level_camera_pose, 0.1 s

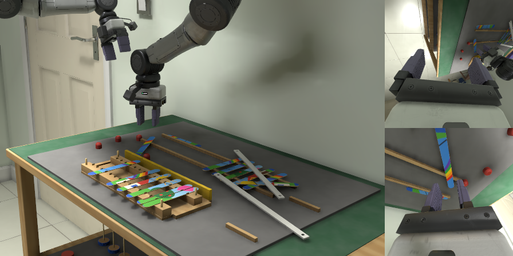R -123 408 1408, 0 100 0, -97 0 24, 34. L -250 256 1705, 26 92 -30, 58 -40 -71, 94. Base. Camera 492, 0 29 96, 100 -1 0
R469602602500600500403500524034 L437564676526592470558460429094 B500500500

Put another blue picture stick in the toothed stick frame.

R469604602500600500403500523034 L437564676526592469558460429094
